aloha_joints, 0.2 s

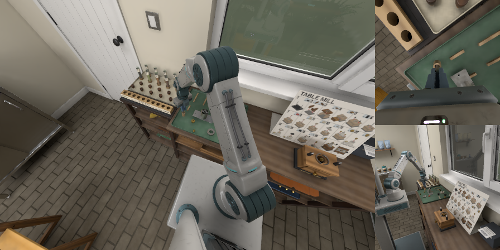R joints -44 47 0 94 0 40 -14, 462 382 75, 0 -1 -100, 85 -53 0, 7. Torso joints 539. Base. Camera -13 174 754, 47 18 -87, 35 -94 0
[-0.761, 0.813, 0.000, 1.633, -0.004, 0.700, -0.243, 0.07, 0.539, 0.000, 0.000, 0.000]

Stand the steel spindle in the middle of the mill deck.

[-0.765, 0.758, 0.001, 1.645, -0.006, 0.742, -0.237, 0.00, 0.539, 0.000, 0.000, 0.000]
